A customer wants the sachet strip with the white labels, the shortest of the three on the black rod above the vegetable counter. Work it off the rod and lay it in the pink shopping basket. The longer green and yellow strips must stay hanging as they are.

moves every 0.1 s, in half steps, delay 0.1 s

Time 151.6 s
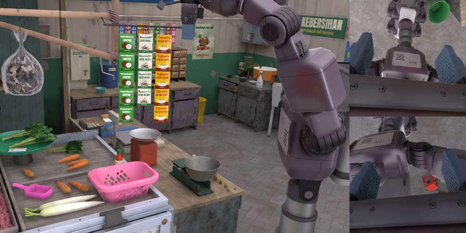C517 R590526644500600500511500599094e631523706 L514531584499600500510500599094e578515533

hold
R494504501498500500500
R484512502494500499500e481514515
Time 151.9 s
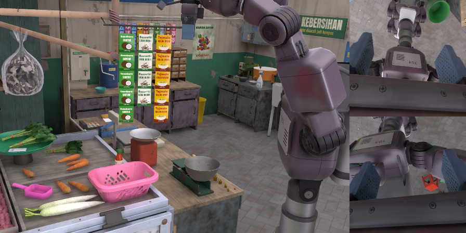C517 R590526644500600500510500599094e631523706 L514531584499600500510500599094e578515533

R466526504485498497500e463528527
R446540507475496498500e454542540
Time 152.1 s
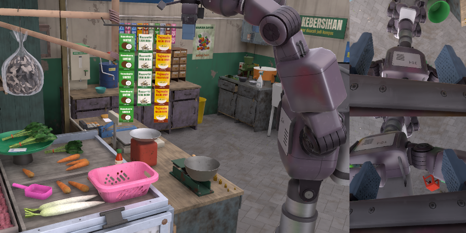C517 R586529644501600494510506599094e627526709 L515530584499600500510500599094e578515533

R432552510469496499500e453552544
R426556507465498498500
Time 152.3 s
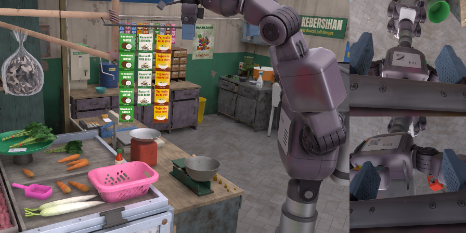C517 R581533644502599486509514599094e624529711 L514531584499600500510500599094e578515533

R423560504464498496500
R420560500464498496500
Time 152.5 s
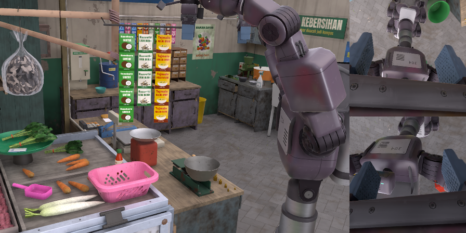C517 R572539645503596473508527596094e620535716 L514531584499600500510500599094e578515533

R419560498465498498500
R418560499463498499500e480534519
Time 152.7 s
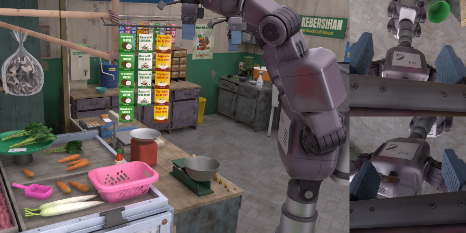C517 R564546645505592460508540591094e617539719 L515530584499600500510500599094e578515533

R420558502462500497500e479532517
R428554507465500498500e477534518
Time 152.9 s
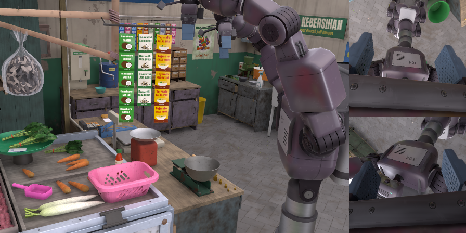C517 R555553645506585447508552585094e614543721 L514531584499600500510500599094e578515533

R432550508465498498500e477534516
R436548509463498499500e477534514
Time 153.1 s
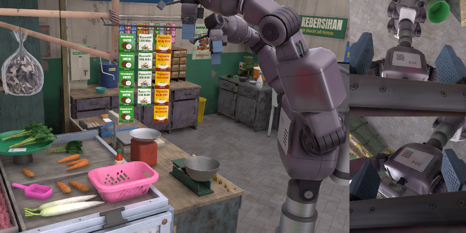C517 R545560646507575434508566575094e610549724 L515531584499600500510500599094e578515533

R440548508463498499500e476532512
R444546505465498498500
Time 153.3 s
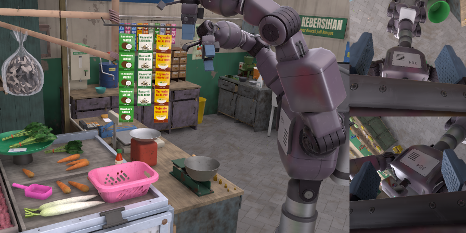C517 R538565647508564424508576565094e608552725 L514531584499600500510500599094e578515533

R445544503464500496500
R447544502464500496462
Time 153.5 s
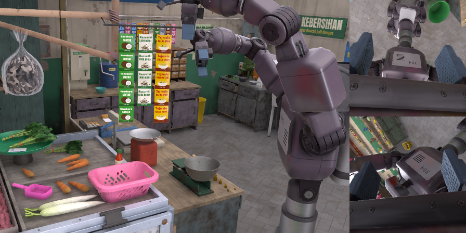C517 R532570647510553416509584554094e604556726 L515530584499600500510500599094e578515533

R447544502463500499500
R447544502463500499500
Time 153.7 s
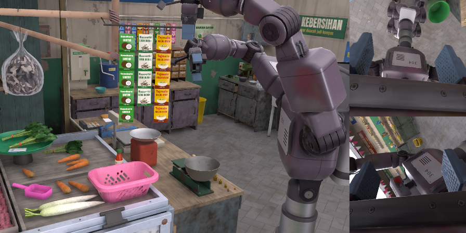C517 R528574647510544411509589545094e602558726 L514531584499600500510500599094e578515533

R449544500464498496500e452562505
R451544499464500496500e450578508 L500500500
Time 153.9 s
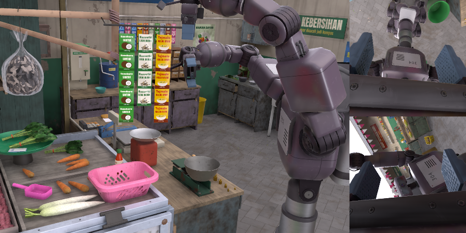C517 R522578648511531405510594532087e598563727 L514531584499600500510500599094e578515533

R452542499465500498500e454586507
R456536498469500499500e458592504
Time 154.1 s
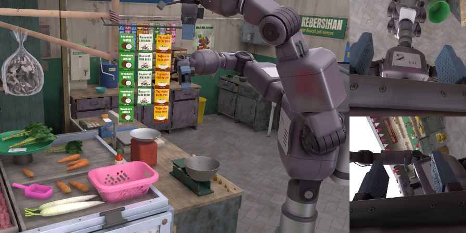C517 R516584648511515402511598516056e590576728 L514531584499600500510500599094e578515533

R458534498470500497500e457606502
R456536498467500498500e457622494
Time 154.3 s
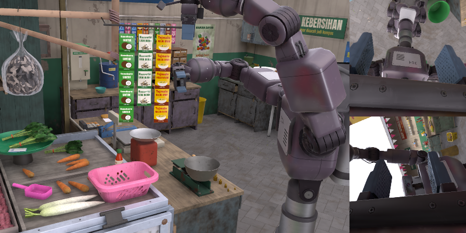C517 R511588647512504401512599505056e585587728 L514530584499600500510500599094e578515533

R452542499464500496500e455630482
R451544499462500497500e461632472
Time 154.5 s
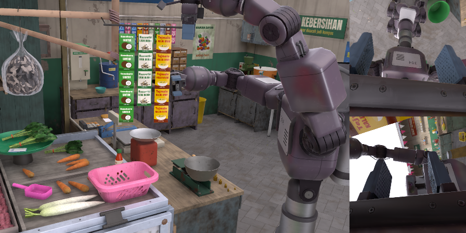C517 R507591647512494401512599495056e582594727 L515531584499600500510500599094e578515533

R452542497462500497500e462628460
R454542496463500499500e465624449
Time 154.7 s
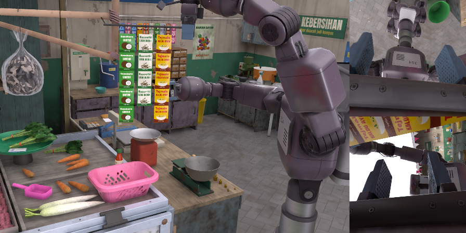C517 R500597647511476404514596478056e576616722 L514531584499600500510500599094e578515533

R452540497463502499500e467616438
R452542497462502497500e469606429
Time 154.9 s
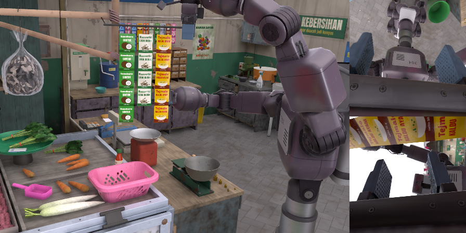C517 R495602647511463408514592464056e572628715 L515530584499600500510500599094e578515533

R452542497464500496500e471594422
R456538498467500498500e473578420
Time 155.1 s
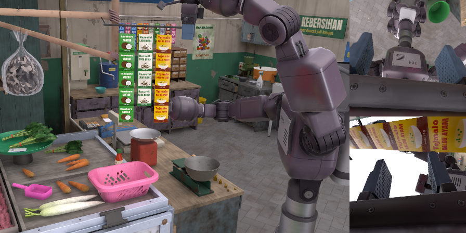C517 R491605647510453412515588455056e571634711 L514531584499600500510500599094e578515533

R462532497471500499500e476558425
R475524498479500499500e483538446
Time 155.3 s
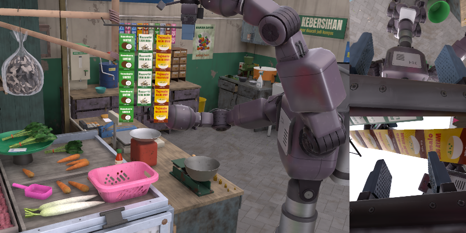C517 R487610647510443419516581444056e567643702 L514531584499600500510500599094e578515533

R485516497487500499500e492524465
hold
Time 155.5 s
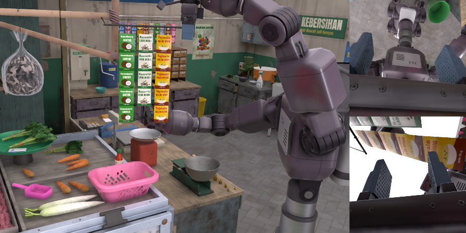C517 R484612647509437423516577438056e565648694 L514531584499600500510500599094e578515533

hold
R500500500
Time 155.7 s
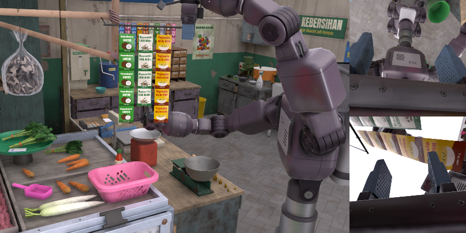C517 R484612646509436424516577438056e565648694 L514530584499600500510500599094e578515533

hold
R498500499500500498500
R492498492498500499500
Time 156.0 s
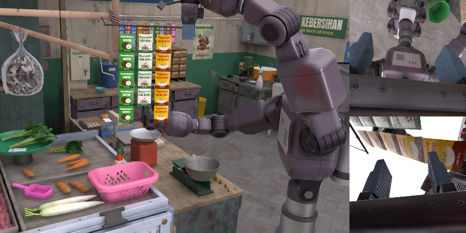C517 R484613646509436424516577438056e565648694 L514531584499600500510500599094e578515533

R486496483496500499500e487506470
R475494471492500500500e478506450
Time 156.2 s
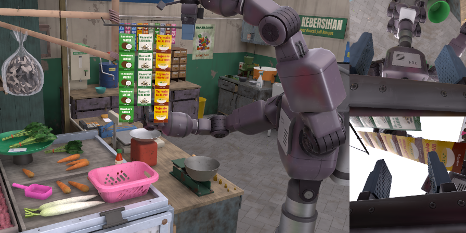C517 R482612645509435424517576437056e563649691 L514531584499600500510500599094e578515533

R469492464489498498500e471504437
R468490460491498498500e471500437
